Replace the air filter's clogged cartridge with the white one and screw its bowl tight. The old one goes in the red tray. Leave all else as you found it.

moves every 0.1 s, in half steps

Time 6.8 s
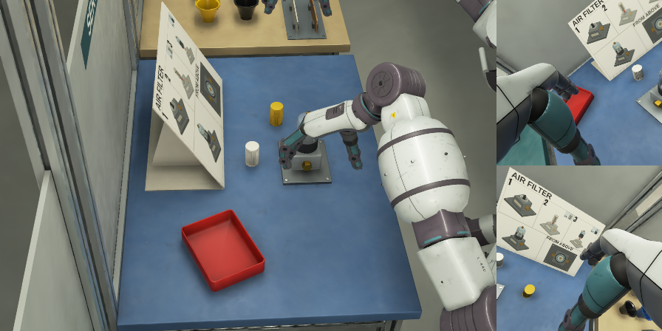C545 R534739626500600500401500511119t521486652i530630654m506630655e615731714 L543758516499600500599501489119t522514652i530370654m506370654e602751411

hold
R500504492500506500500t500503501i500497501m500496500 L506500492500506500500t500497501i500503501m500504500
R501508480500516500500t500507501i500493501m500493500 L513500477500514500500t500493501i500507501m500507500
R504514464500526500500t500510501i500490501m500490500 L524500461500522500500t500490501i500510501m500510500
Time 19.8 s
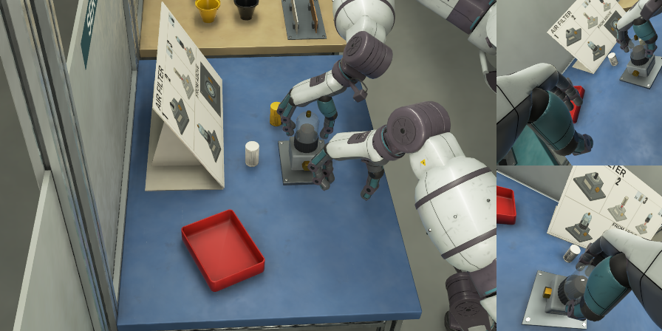C545 R540788569500600498405501531061t521517653i530599655m505599655e583726679 L554758498500600500588500453060t521483653i530402655m506402654e630755398

R496500500504620500500e457426370
R496502502506620500500e477404369
R496496502506620500500e490406376
R500496502504620500500e496424386
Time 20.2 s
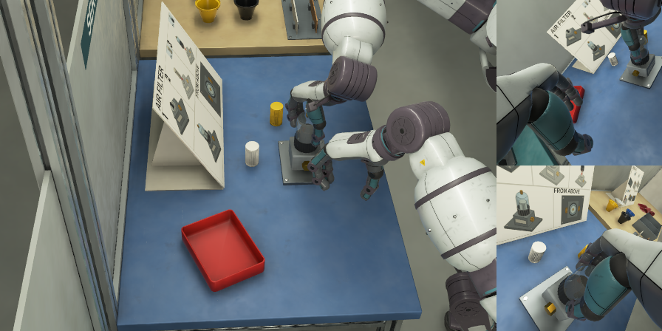C545 R540788570500600498459502591061t521518653i530599655m505599655e577711656 L554758498500600500588500453060t521483653i530402655m506402654e630755398

R498498504504620500500e497446404
R498498506504620498500
R498498506502620498500e486506459
R500500506502620498500
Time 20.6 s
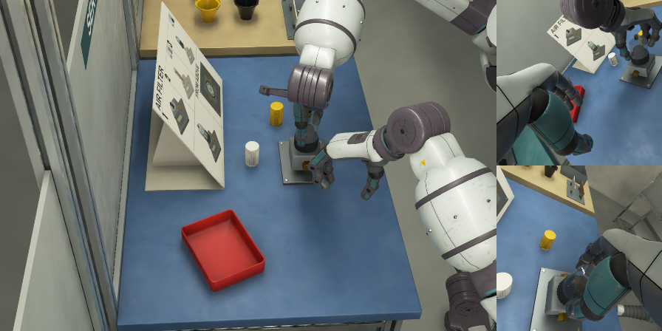C545 R540788571499600500540501592061t521518653i530599655m505599655e575706642 L554758498500600500588500453060t521483653i530402655m506402654e630755398

R500498504500604498500t500503500i500497500m500496500e494508494
R502500502500572498500t500507500i500493500m500493500
R502498500500538498500t500510500i500490500m500490500
R502500500500516498500t500511500i500489500m500494500
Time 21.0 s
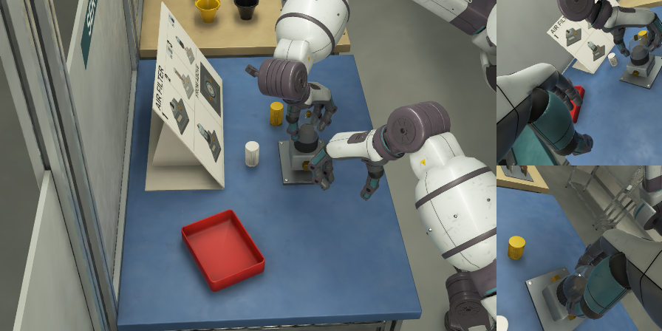C545 R540788571500600500575500566049t521522653i530592655m505592655e575707642 L554758498500600500588500453060t521483653i530402655m506402654e630755398

Rt500499500i500499500m500499500
Rt501511498i499493498m501496498
R500502500500478500500t502525494i499484496m501491497
R498502498500436500500t504537490i499476494m501487496e500498492
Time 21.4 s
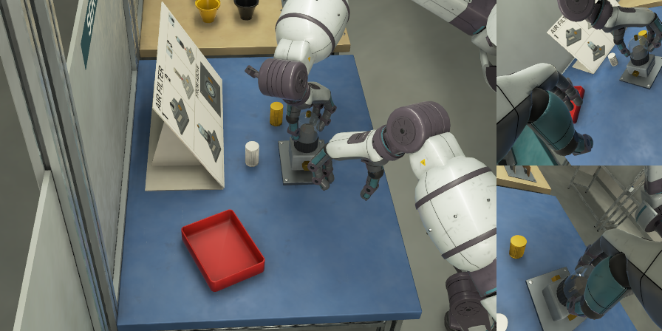C545 R540788571500600500569500572047t521524653i530591655m506591654e575707642 L554758498500600500588500453060t521483653i530402655m506402654e630755398

R498500496500398500500i500477494e504490494
R500500496502382500500t504536490i500475494m500486496
R500498496500380502500e515484525
R500500496500382502500
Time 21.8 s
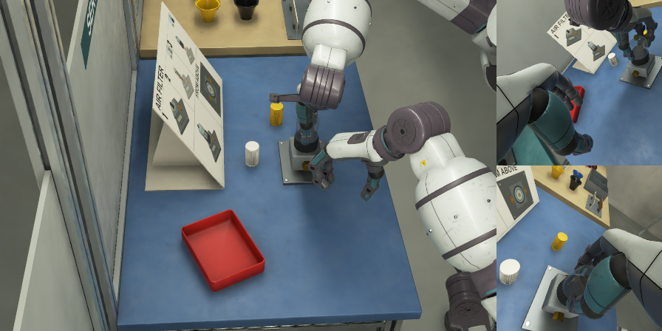C545 R540788570501600500496500600046t521525653i530591655m505591654e576705643 L554758498500600500588500453060t521483653i530402655m506402654e630755398

R500500496500382502500e525488559
R502500496500380500500
R502500496500380500500e535502594
R502500498498382500500
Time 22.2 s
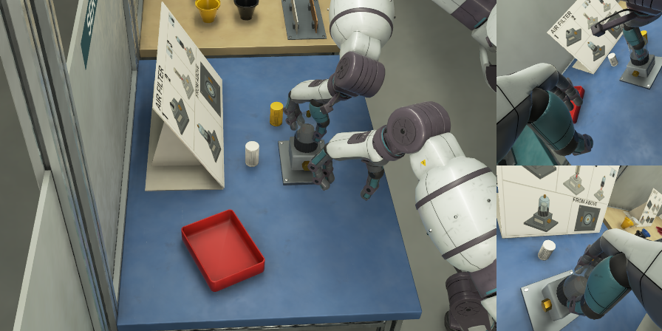C545 R540788570501600501424500565046t521524653i530590655m505591655e581704658 L554758498500600500588500453060t521483653i530402655m506402654e630755398

R504500498498382502500e546526620
R504500498496384500500
R504500500498388500500t504534490i499477493
R502500500496396498500e546562608
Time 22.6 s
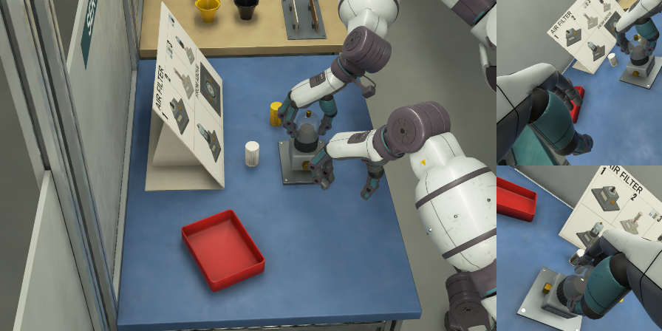C545 R541788569500600502400500491046t521524653i530590655m505591655e590712681 L554758498500600500588500453060t521483653i530402655m506402654e630755398

R502500500496402498500
R502500502496410498500e536552570
R502500502496418500500t505536490i500476494
R502500502496424498500t504533492i500478495m501488497
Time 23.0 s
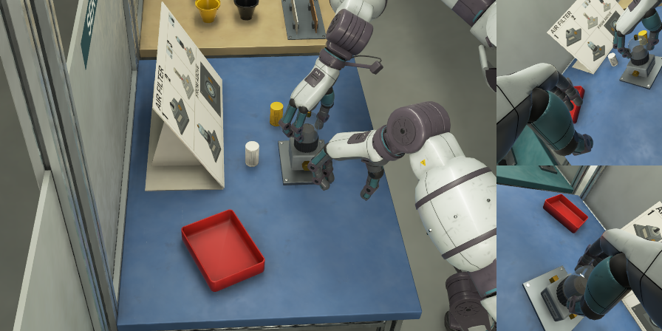C545 R541787570499600501424500435046t521524653i530590654m505591654e597722695 L554758498500600500588500453060t521483653i530402655m506402654e630755398

R502500502498438498500t501515498i500490499m501495499
R502500500498454498500t499500500i499500500m499500500e499530510
R500502500498474498500t500499500i499500500m500501500
R500502500i499501500
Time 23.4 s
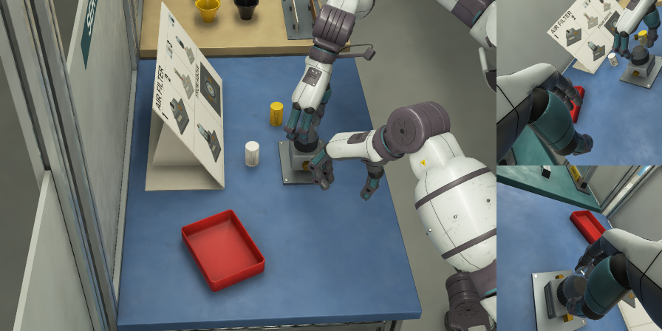C545 R541787570500600500445500416050t521522653i530592655m505592655e597729698 L554758498500600500588500453060t521483653i530402655m506402654e630755398

Rt500500499m500501500
Rt500499500i500502500m500502500
Rt500495500i500506500m500506500
Rt500494500i501508499m501507499
R500500500500504500500t500496500i500505499m501504499
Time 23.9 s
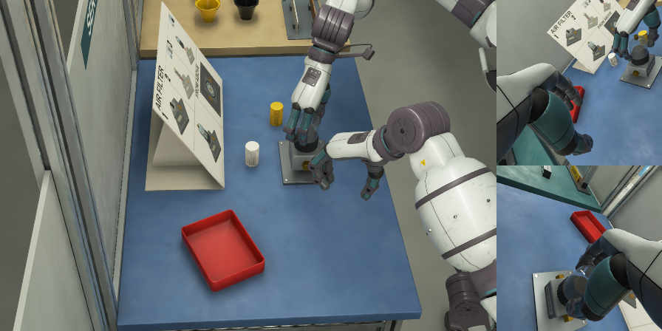C545 R541788570500600500445500416059t521518653i530597655m505598655e597729698 L554758498500600500588500453060t521483653i530402655m506402654e630755398

R500500500500526500500t500499500i500501500m501501500
R500500498500552500500t500501500e495488490
R500498496502570500500e479512485
R500500496502580500500e463528472
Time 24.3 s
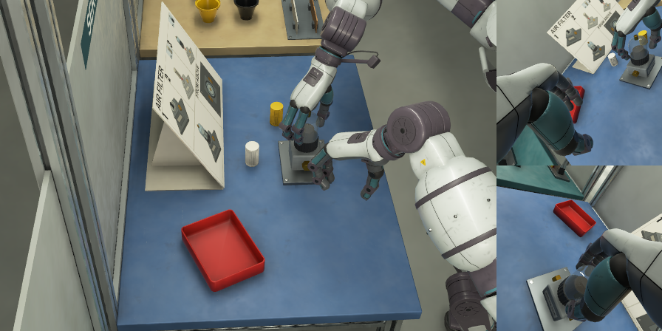C545 R541787569501600500423501436061t521517653i530598655m506599655e596728697 L554758498500600500588500453060t521483653i530402655m506402654e630755398

R496502498500590502500
R496500498500596502500
R498498498502604502500
R498498496504612502500e442442389
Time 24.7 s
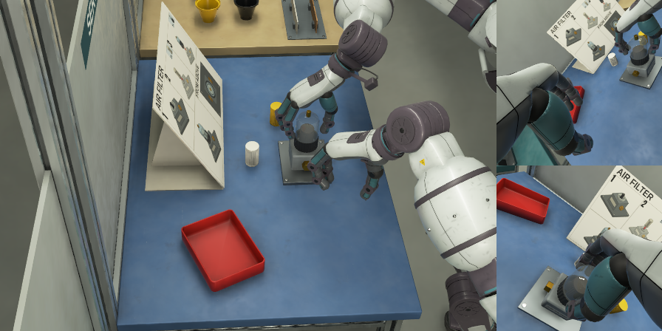C545 R541788570501600498400501496061t521517653i530598655m506599655e587726686 L554758498500600500588500453060t521483653i530402655m506402654e630755398

R496500498504616502500
R494498498504618500500e448452375
R496500502504620500500e463436370
R498498502506620500500e481416369
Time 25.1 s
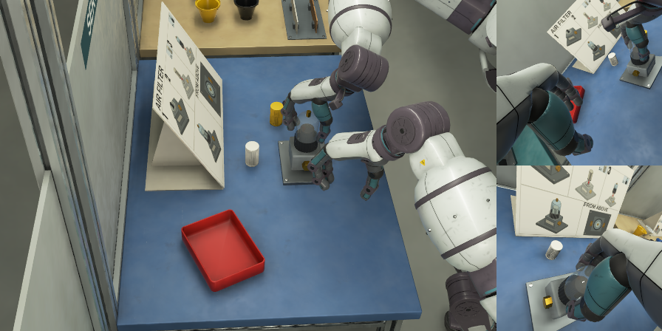C545 R540788569500600498428502570061t521517653i530598655m506599655e578716663 L553758498500600500588500453060t521483653i530402655m506402654e630755398

R500498502506620500500e488434386
R500498502504620498500e483472411
R498500504502620498500
R496500506502620498500e482512457
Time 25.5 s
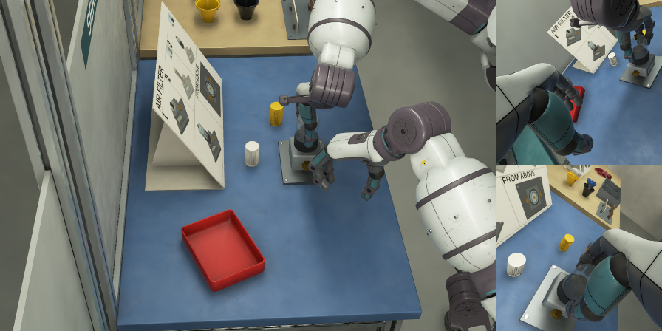C545 R540787570499600499503501600061t521517653i530598655m506599655e575709646 L554758498500600500588500453060t521483653i530402655m506402654e630755398

R500502506502620498500
R502500504502612498500t500502500i500498500m500498500e494510492
R502500502500582498500t500506500i500494500m500494500
R500498502500548498500t500509500i500491500m500491500
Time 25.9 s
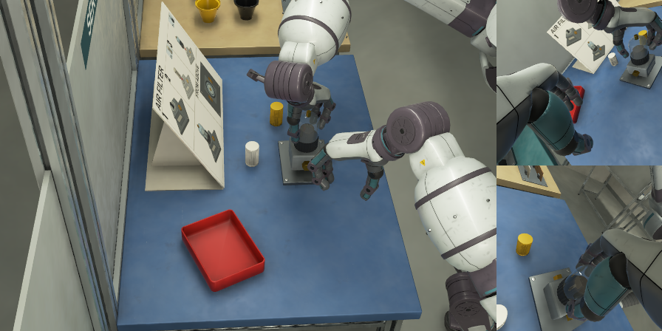C545 R540787571499600500570501572057t521519653i530596655m506596655e573710643 L554758498500600500588500453060t521483653i530402655m506402654e630755398

R500500502500520498500t500511500i500489500m500489500
R500500500500508498500t501502500i500498500m500500499
Rt502516497i500491498m500497498
R500502498500490498500t504530493i500483496m500493497
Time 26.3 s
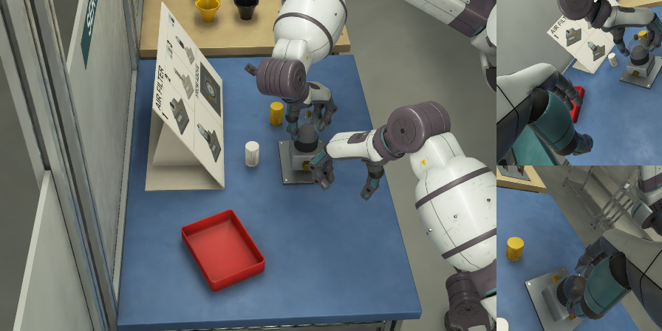C545 R540787571500600500576500565049t521522653i530592655m506592654e573711644 L554758498500600500588500453060t521483653i530402655m506402654e630755398

R498500498500448500500t504535491i499478494m500490497e500496492
R500500498500408500500t503536490i499475494m501487497
R500500496500384500500m501486497e506488502
R500500496500380500500
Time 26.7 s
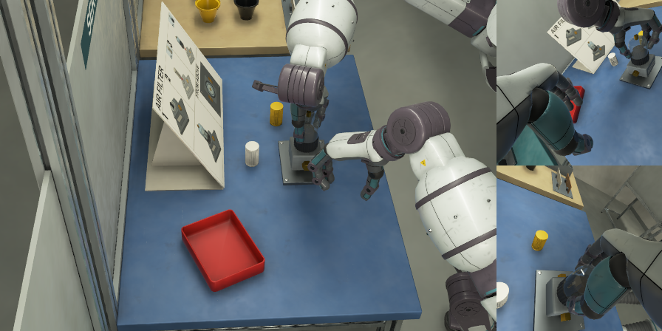C545 R540787570501600500534500594046t522525653i530592655m506592654e573710643 L554758498500600500588500453060t521483653i530402655m506402654e630755398

R500500496500380502500e529458527
R500500496500382502500e540448540
R502500496500380502500
R502500498500380502500e529512595
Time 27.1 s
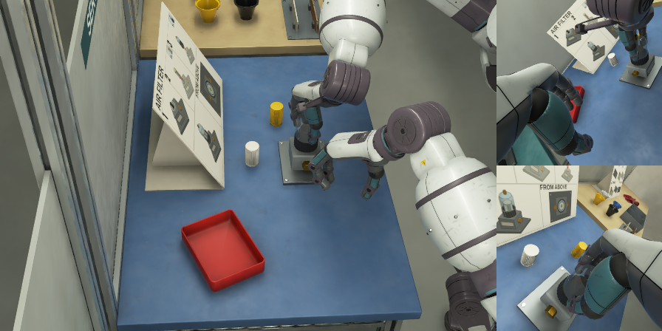C545 R540787570501600501453500588046t521525653i530592655m505592655e579703651 L554758498500600500588500453060t521483653i530402655m506402654e630755398

R502500498498380500500
R502500498498382500500e540532622
R502500498496384500500
R502500500496388500500
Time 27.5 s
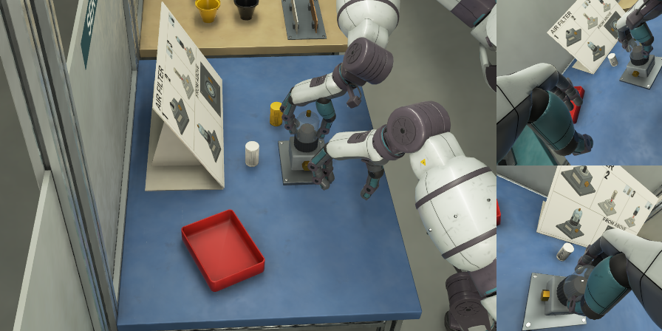C545 R541787569501600502403500525046t521525653i530591655m505591655e586710673 L554758498499600500588500453060t521483653i530402655m506402654e630755398

R502500500496394500500e548562614
R502502500496400500500
R502502500496408498500e538554576
R500502502496416498500
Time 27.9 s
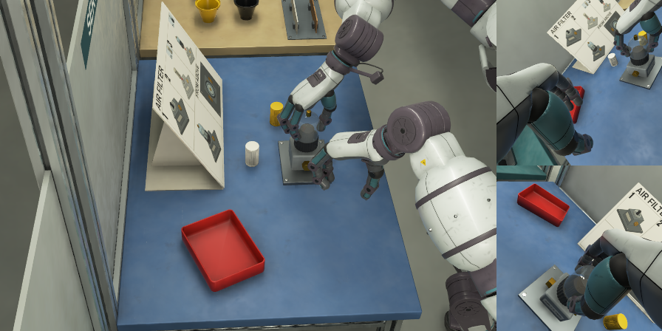C545 R541787569500600502410500456046t521524653i530591655m505591655e595721692 L554758498500600500588500453060t521483653i530402655m506402654e630755398

R500502500496422498500
R500502500498432498500t501520496i500487497m501493498
R500502500498448498500t500502500i500499500m500499500e501534514
R500502498498468498500t499500500i500501500m500501500
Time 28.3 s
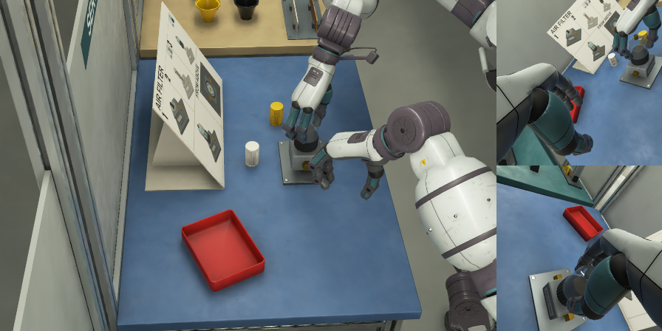C545 R541787570499600501440500420048t521523653i530591655m505591655e597729698 L554758498500600500588500453060t521483653i530402655m506402654e630755398

R500502498498486498500t500501500
Rt500501500i500501500m500502500
Rt500501500i500502500
Rt500497500i500505500m500505500
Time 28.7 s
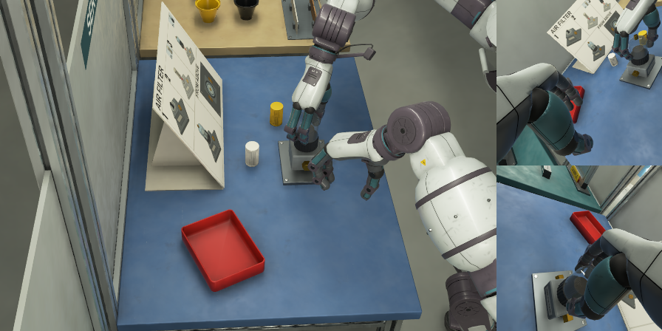C545 R541787570499600500445500416052t521521653i530593655m505593655e597730699 L554758498500600500588500453060t521483653i530402655m506402654e630755398

Rt500494500i500506500m500506500
Rm500504500
R500500500500516500500t500498500
R500500500500544500500t501501500e500482492
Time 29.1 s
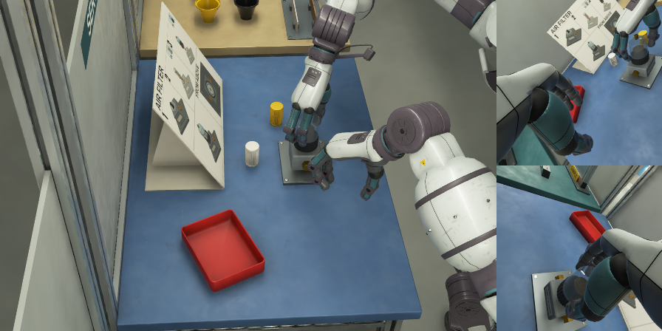C545 R541787569500600500442500418062t521516653i530598655m505598655e597730698 L554758498500600500588500453060t521483653i530402655m506402654e630755398

R500500498500566500500m501500500e485502485
R500500498500578500500e469526476
R498500498500588500500t500501500
R496500498502594502500
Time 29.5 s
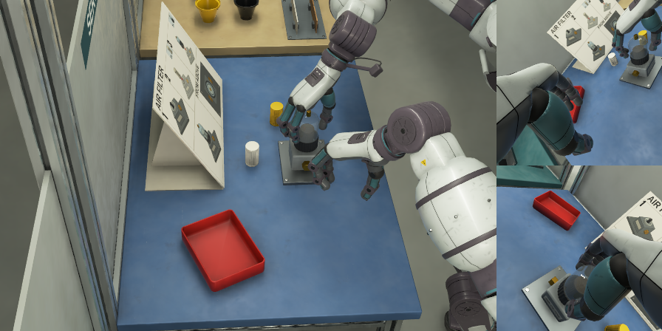C545 R541788569501600499410501457061t522517653i530598655m506598655e592732694 L554758498500600500588500453060t521483653i530402655m506402654e630755398

R496496496502602502500
R498498496502610502500
R496500498504616500500
R496500500504618500500e444456375
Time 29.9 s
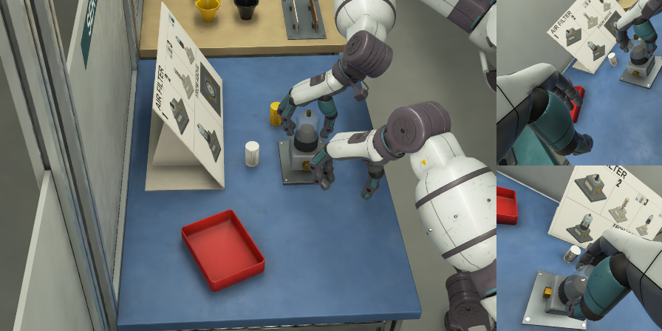C545 R540787569501600498405501530060t521518653i530598655m506598655e582724677 L554758498500600500588500453060t521483653i530402655m506402654e630755398

R496498500504618500500e463428372
R498498502506620500500e483404371
R500496502506620500500e490418378
R500496502504620500500e487456401
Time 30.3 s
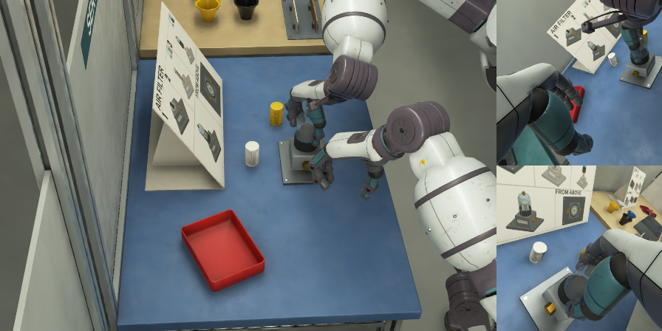C545 R540787570500600498457501590060t521518653i530599655m506598655e577709653 L554758498500600500588500453060t521483653i530402655m506402654e630755398

R498498504504620498500e482490427
R496500506502620498500
R498500506502620498500e486512469
R502500504502618498500t500501500i500499500m500498500
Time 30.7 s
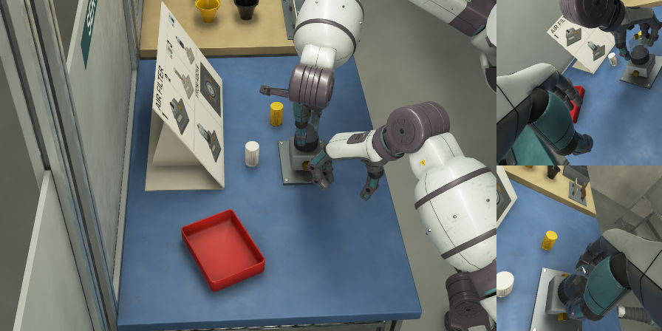C545 R539788571499600499538501593060t521518653i530599655m506598655e574709643 L553758498500600500588500453060t521483653i530402655m506402654e630755398

R502498502500592498500t500505500i500495500m500495500
R502500502500558498500t500508500i500492500m500492500e498504504
R500500502500526498500t500510500i500490500m500490500
R500500500500510498500t500509500i500494500m500500499
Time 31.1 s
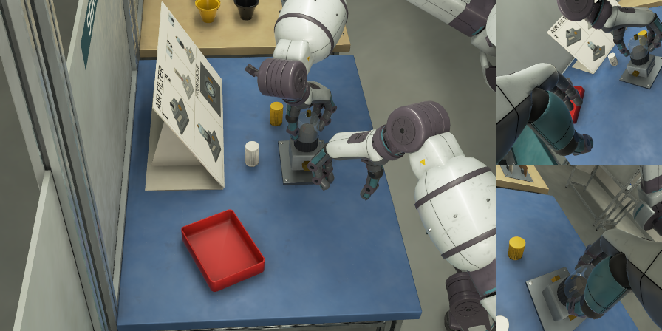C545 R540787571499600501575500566049t521523654i530592655m506593655e574710643 L554758498500600500588500453060t521483653i530402655m506402654e630755398

R500500498t501503499i500497499m500498499
R500500498498498498500t502517496i499489497m500493497
R500500498500462500500t503529493i499480495m500487497
R500500498500418500500t503535490i499475494m500486496e502494492
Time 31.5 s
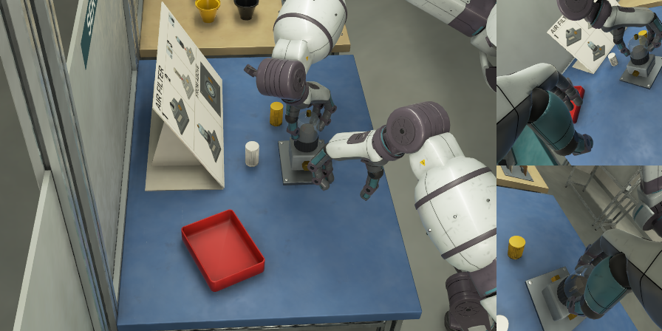C545 R540787571500600500570500571047t522524653i530591654m506592654e573710643 L553758498500600500588500453060t521483653i530402655m506402654e630755398

R500498496500388500500i500476494
R500498494500382500500t503536490i500476494m501486496e511486513
R500498496500380502500t502535490
R500498496500380502500e522482547
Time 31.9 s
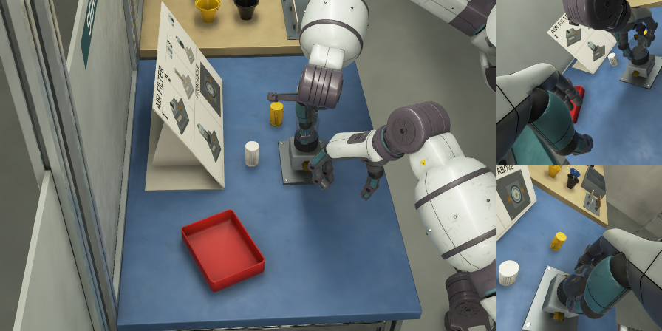C545 R540787570501600500499500600046t522525653i531591655m506591654e575708645 L554758498500600500588500453060t521483653i530402655m506402654e630755398

R500498496500380502500
R502498496500380502500
R502498496498382502500e537508600
R502498498498382500500
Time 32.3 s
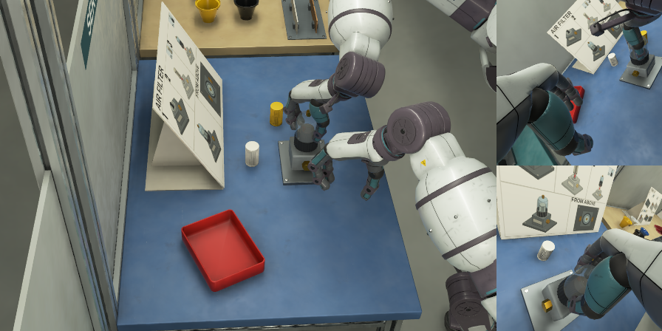C545 R540787569501600501425500566046t520525653i531590655m506592654e581708661 L554758498500600500588500453060t521483653i530402655m506402654e630755398

R502498498498384500500e548532620
R502500500498386500500
R502500500496392500500e552552614
R502500500496398500500
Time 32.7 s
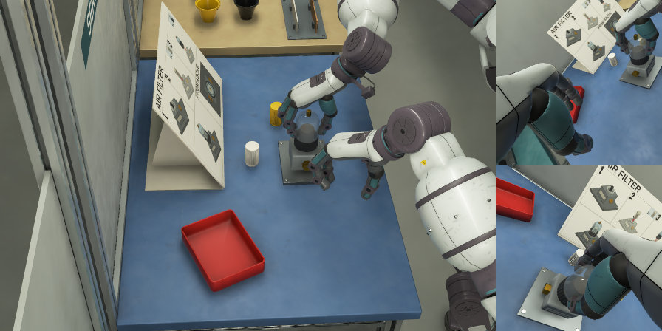C545 R541787569500600502400500493046t520524653i531590654m506591654e590716683 L554758498499600500588500453060t521483653i530402655m506402654e630755398

R502500500496406500500t505535490m501487496
R500500502496414498500
R500500502498420498500e522546547
R500500500498426498500t503525495i499484497m500491498
